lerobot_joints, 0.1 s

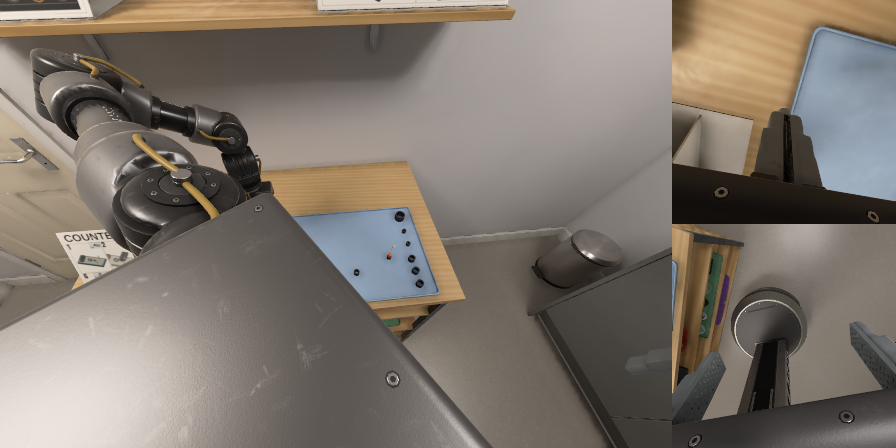R joints 125 33 -105 130 -74 25 -173, 409 -206 412, 0 0 -100, 0 -100 0, 110. L joints 72 102 -108 117 -56 -12 -21, 210 587 141, 1 0 -100, 85 -53 0, 4. Torso joints 917. Base. Head 52 54. Camera 96 58 753, 37 46 -81, 78 -62 0
{"right_j1.pos": 124.8, "right_j2.pos": 32.6, "right_j3.pos": -105.3, "right_j4.pos": 130.3, "right_j5.pos": -74.0, "right_j6.pos": 24.7, "right_j7.pos": -172.7, "right_grip.pos": 100, "left_j1.pos": 72.1, "left_j2.pos": 101.7, "left_j3.pos": -107.8, "left_j4.pos": 117.1, "left_j5.pos": -56.0, "left_j6.pos": -12.1, "left_j7.pos": -20.9, "left_grip.pos": 3, "t1.pos": 916.6, "forward.pos": 0.0, "left.pos": 0.0, "turn_left.pos": 0.0, "pan.pos": 51.5, "tilt.pos": 53.9}

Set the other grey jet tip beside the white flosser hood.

{"right_j1.pos": 125.0, "right_j2.pos": 32.6, "right_j3.pos": -105.3, "right_j4.pos": 130.2, "right_j5.pos": -74.1, "right_j6.pos": 25.0, "right_j7.pos": -172.8, "right_grip.pos": 100, "left_j1.pos": 73.3, "left_j2.pos": 110.3, "left_j3.pos": -104.7, "left_j4.pos": 115.3, "left_j5.pos": -59.9, "left_j6.pos": -7.2, "left_j7.pos": -29.4, "left_grip.pos": 0, "t1.pos": 915.0, "forward.pos": 0.1, "left.pos": 0.0, "turn_left.pos": 0.0, "pan.pos": 51.4, "tilt.pos": 53.9}
